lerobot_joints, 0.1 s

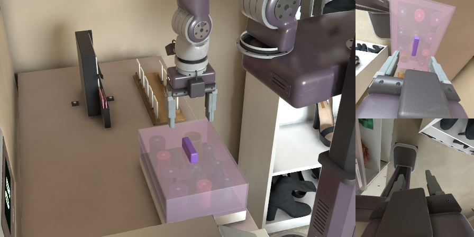R joints -20 -4 23 137 0 24 0, 258 -114 1076, -1 0 -100, 34 -94 0, 56. L joints 95 12 27 140 1 0 75, 43 384 1001, 0 0 -100, 17 99 0, 80. Torso joints 816. Base. Camera -773 819 1616, 75 -37 -56, -44 -90 0
{"right_j1.pos": -20.5, "right_j2.pos": -3.5, "right_j3.pos": 23.2, "right_j4.pos": 137.4, "right_j5.pos": 0.1, "right_j6.pos": 23.5, "right_j7.pos": 0.3, "right_grip.pos": 60, "left_j1.pos": 94.9, "left_j2.pos": 11.8, "left_j3.pos": 27.5, "left_j4.pos": 140.3, "left_j5.pos": 0.9, "left_j6.pos": 0.5, "left_j7.pos": 74.5, "left_grip.pos": 85, "t1.pos": 815.8, "forward.pos": 0.0, "left.pos": 0.0, "turn_left.pos": 0.0}

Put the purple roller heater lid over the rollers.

{"right_j1.pos": -20.5, "right_j2.pos": -3.6, "right_j3.pos": 23.1, "right_j4.pos": 137.4, "right_j5.pos": 0.2, "right_j6.pos": 23.6, "right_j7.pos": 0.3, "right_grip.pos": 60, "left_j1.pos": 95.0, "left_j2.pos": 10.5, "left_j3.pos": 26.1, "left_j4.pos": 141.0, "left_j5.pos": 0.0, "left_j6.pos": 2.8, "left_j7.pos": 75.2, "left_grip.pos": 100, "t1.pos": 815.8, "forward.pos": 0.0, "left.pos": 0.1, "turn_left.pos": 0.0}
